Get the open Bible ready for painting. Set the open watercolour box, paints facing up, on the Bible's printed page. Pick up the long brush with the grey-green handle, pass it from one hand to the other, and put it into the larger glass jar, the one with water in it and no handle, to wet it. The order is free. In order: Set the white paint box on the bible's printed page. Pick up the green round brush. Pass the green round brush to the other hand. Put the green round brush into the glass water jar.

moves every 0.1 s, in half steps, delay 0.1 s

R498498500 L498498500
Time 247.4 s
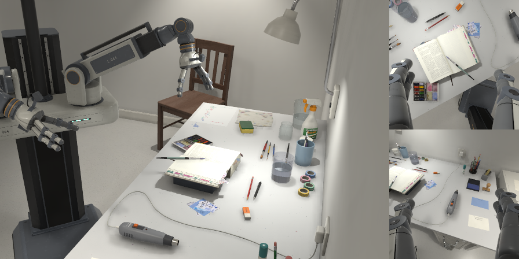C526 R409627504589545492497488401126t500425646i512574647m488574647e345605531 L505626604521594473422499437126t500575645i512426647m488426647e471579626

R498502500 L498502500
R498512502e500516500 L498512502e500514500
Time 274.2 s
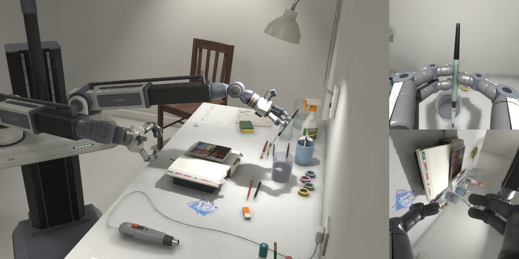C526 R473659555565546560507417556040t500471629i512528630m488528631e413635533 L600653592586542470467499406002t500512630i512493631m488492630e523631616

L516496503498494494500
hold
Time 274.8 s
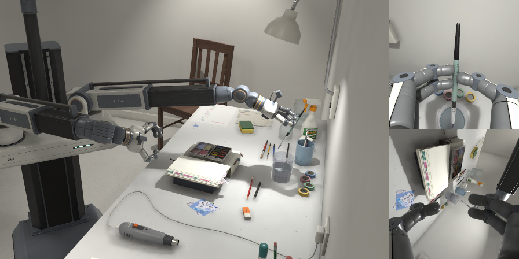C526 R473659555565546560507417556040t500471629i512528630m488528631e413635533 L605653592589537474472500404002t500512630i512493631m488492630e526633614

L508532499497500492500
L504552500498500494500
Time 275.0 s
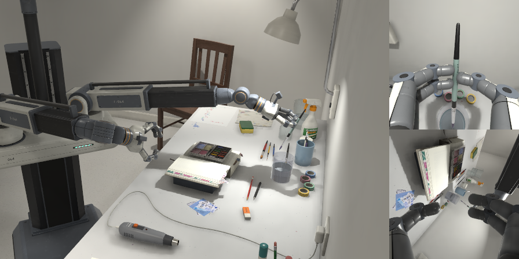C526 R473659555565546560507417556040t500471629i512528630m488528631e413635533 L606654592590534474472500404002t500512630i512493631m488492630e527636614

L500566500
L498570500
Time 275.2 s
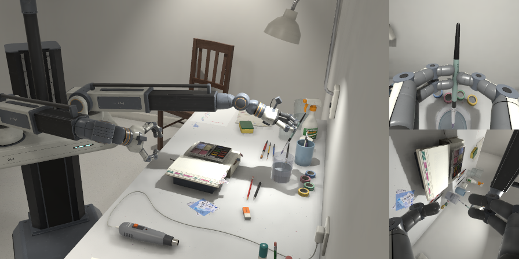C526 R473659555565546560507417556040t500471629i512528630m488528631e413635533 L607660592591532473472500404002t500512630i512493631m488492630e527642614

L496572500
L496570500
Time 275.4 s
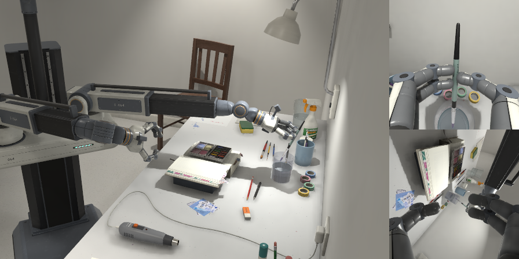C526 R473659555565546560507417556040t500471629i512528630m488528631e413635533 L607668592591532473472500404002t500512630i512493631m488492630e527649614

L496558502
L498544502
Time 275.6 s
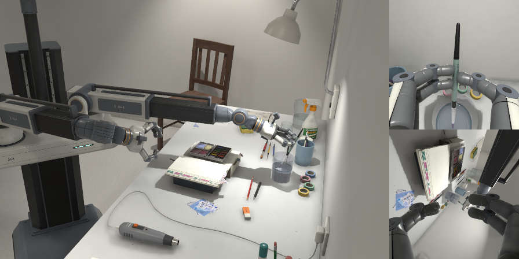C526 R473659555565546560507417556040t500471629i512528630m488528631e413635533 L607676592591532473472500404002t500512630i512493631m488492630e527656614

L498530502
L498518500t500496497i500503498m500504497
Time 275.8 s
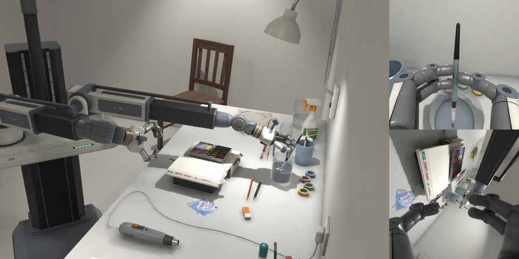C526 R473659555565546560507417556040t500471629i512528630m488528631e413635533 L607682592591532473472500404002t500512630i512493631m488492630e527661614

L496508500t500499499i500501499m500501499
Lt500501500i500499500m500499500
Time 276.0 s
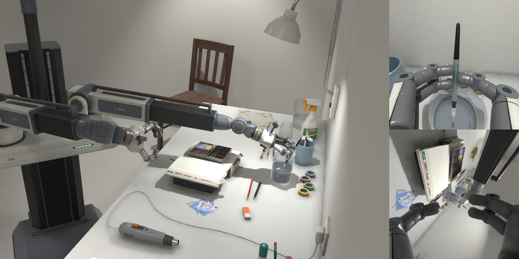C526 R473659555565546560507417556040t500471629i512528630m488528631e413635533 L607684592591532474472500404002t500512630i512493631m488492630e527663614

Lt500502500i500497500m500498500
Lt500504500i500496500m500496500
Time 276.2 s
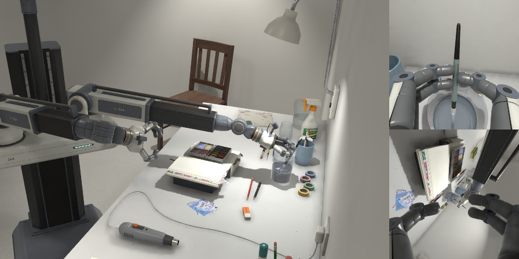C526 R473659555565546560507417556040t500471629i512528630m488528631e413635533 L607685592591532474472500404003t500513630i512492631m488492630e527664614

Lt500508500i500490500m500490500
Lt500505500
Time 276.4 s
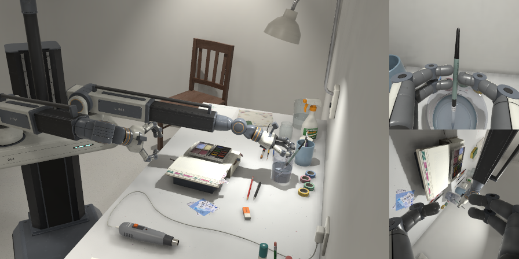C526 R473659555565546560507417556040t500471629i512528630m488528631e413635533 L607685592591532474472500404007t500514630i512490631m488491630e527663614

hold
hold
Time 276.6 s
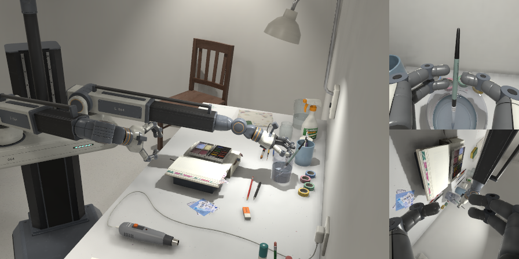C526 R473659555565546560507417556040t500471629i512528630m488528631e413635533 L607685592591532474472500404017t500519630i512484631m488484630e527663614

hold
hold
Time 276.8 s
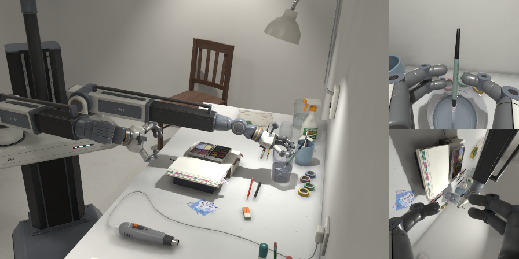C526 R473659555565546560507417556040t500471629i512528630m488528631e413635533 L607685592591532474472500404020t500519629i512482631m488482630e527663614

hold
L488486505t500503500i500496499m500496500
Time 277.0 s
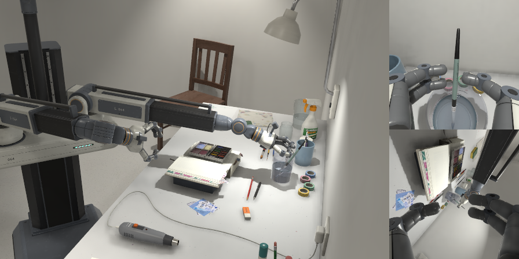C526 R473659555565546560507417556040t500471629i512528630m488528631e413635533 L607685592591532474472500404020t500519630i512482631m488482630e527663614

L473476510498500500500t500510501i500490499m500490500
L459464515
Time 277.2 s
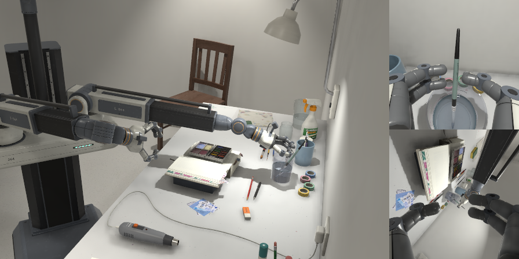C526 R473659555565546560507417556040t500471629i512528630m488528631e413635533 L606684592591532473472500404022t500520629i512481631m488481630e526663614

L451454516i500494500
L445436516
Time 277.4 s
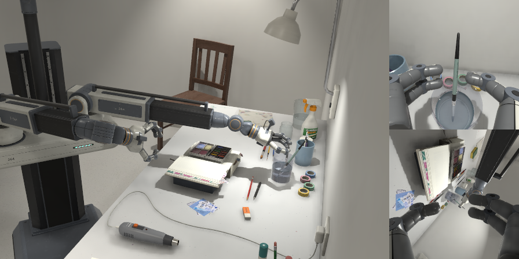C526 R473659555565546560507417556040t500471629i512528630m488528631e413635533 L602681594591532473472500404035t500527630i512474630m488474630e522660616

L443426516t500501499
L445426516t500500499
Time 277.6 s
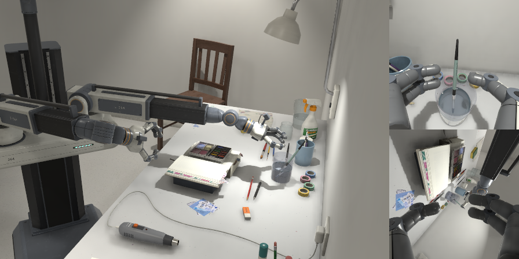C526 R473659555565546560507417556040t500471629i512528630m488528631e413635533 L596675595591532473472500404039t500529630i512473630m488472630e516655617

L449432516
L461446511
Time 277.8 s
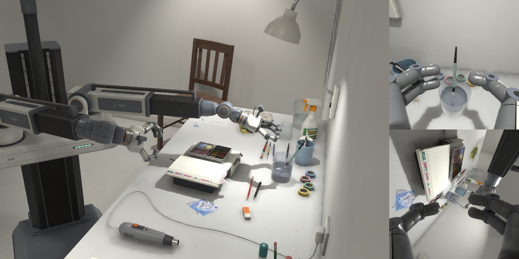C526 R473659555565546560507417556040t500471629i512528630m488528631e413635533 L590667597591532473472500404040t500529630i512473630m488472630e510648619

L473462508
L488480503
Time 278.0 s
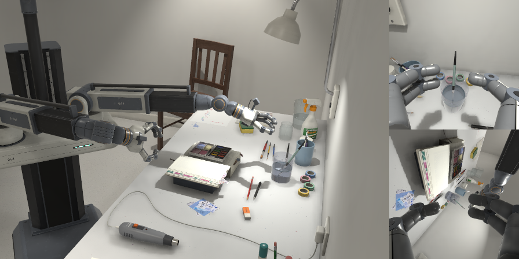C526 R473659555565546560507417556040t500471629i512528630m488528631e413635533 L586661598591532473472500404040t500529629i512472630m488472630e506644620

hold
L498496500
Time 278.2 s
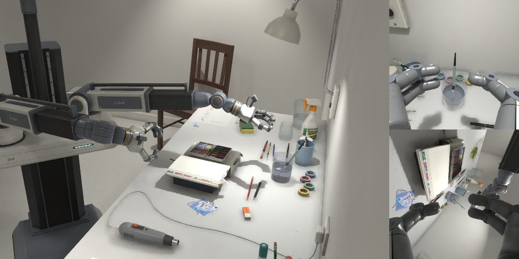C526 R473659555565546560507417556040t500471629i512528630m488528631e413635533 L584659599591532473472500404040t500529629i512472630m488472630e505642621

hold
hold
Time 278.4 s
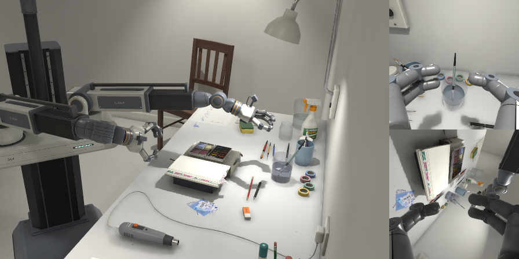C526 R473659555565546560507417556040t500471629i512528630m488528631e413635533 L584659599591532473472500404040t500529629i512472630m488472630e505642621

hold
hold
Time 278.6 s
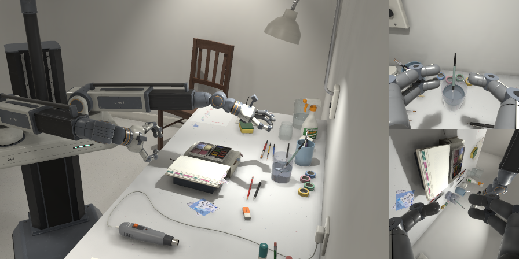C526 R473659555565546560507417556040t500471629i512528630m488528631e413635533 L584659599591532473472500404040t500529629i512472630m488472630e505642621

hold
hold
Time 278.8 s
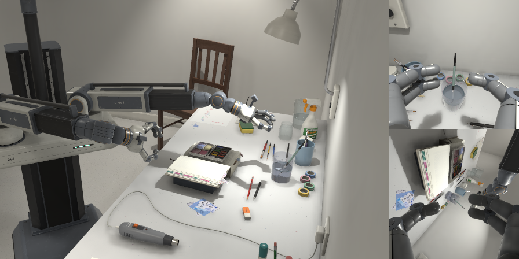C526 R473659555565546560507417556040t500471629i512528630m488528631e413635533 L584659599591532473472500404040t500529629i512472630m488472630e505642621

hold
hold
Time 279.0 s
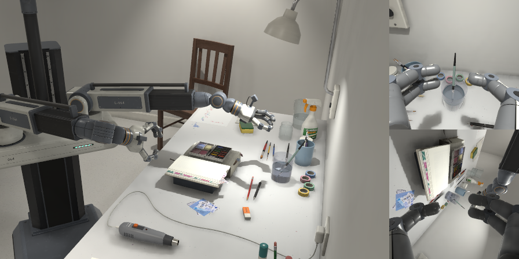C526 R473659555565546560507417556040t500471629i512528630m488528631e413635533 L584659599591532473472500404040t500529629i512472630m488472630e505642621

done
